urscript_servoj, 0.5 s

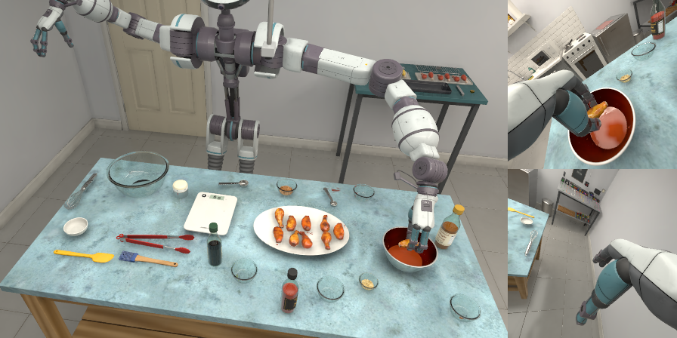R joints 111 131 -67 116 94 -86 5, 192 -740 449, 1 0 -100, 94 -34 1, 119, tips 21 -14 152, 30 130 154, 6 130 155. L joints 91 82 -105 65 120 -29 -30, 639 827 101, 12 0 -99, -99 -5 -12, 26, tips 23 -33 153, 30 -81 154, 6 -79 154. Torso joints 562. Base. Camera 1605 468 1060, -78 -16 -61, -22 97 3
servoj([1.9350, 2.2822, -1.1657, 2.0238, 1.6463, -1.4927, 0.0803]) # right
rq_move(0) # right
set_thumb([0.021, -0.014, 0.152]) # right
set_index([0.030, 0.130, 0.154]) # right
set_middle([0.006, 0.130, 0.155]) # right
servoj([1.5957, 1.4278, -1.8249, 1.1406, 2.1024, -0.5065, -0.5309]) # left
rq_move(199) # left
set_thumb([0.023, -0.033, 0.153]) # left
set_index([0.030, -0.081, 0.154]) # left
set_middle([0.006, -0.079, 0.154]) # left
set_torso([0.562])
set_base([0.000, 0.000, 0.0000])

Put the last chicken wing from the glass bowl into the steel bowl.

servoj([1.9375, 2.2837, -1.1609, 2.0231, 1.6493, -1.4933, 0.0794]) # right
servoj([1.4512, 1.3725, -1.8212, 1.0639, 2.3842, -0.3867, -0.7830]) # left
rq_move(231) # left
set_thumb([0.024, -0.042, 0.151]) # left
set_index([0.030, -0.074, 0.153]) # left
set_middle([0.006, -0.076, 0.153]) # left
set_torso([0.560])
set_base([0.000, 0.000, 0.0002])
